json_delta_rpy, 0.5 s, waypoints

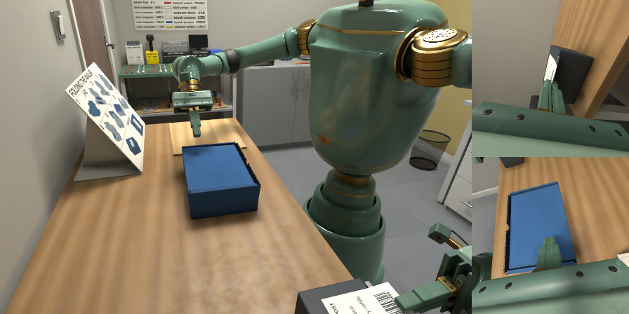R 561 -54 935, 8 70 -71, 99 -11 0, 0. L 408 536 880, 98 -12 -13, -13 1 -99, 0. Base. Camera 734 696 1258, -32 -82 -47, -93 36 1

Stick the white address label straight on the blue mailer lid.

{"right": {"position": {"x": 0.3, "y": 0.4, "z": -0.4}}, "left": {"position": {"x": -27.1, "y": -9.1, "z": 57.5}, "rotation": {"roll": -0.1, "pitch": 0.6, "yaw": 0.0}}, "base": {"forward": 0.0, "left": -0.1, "turn_left": 0.0}}
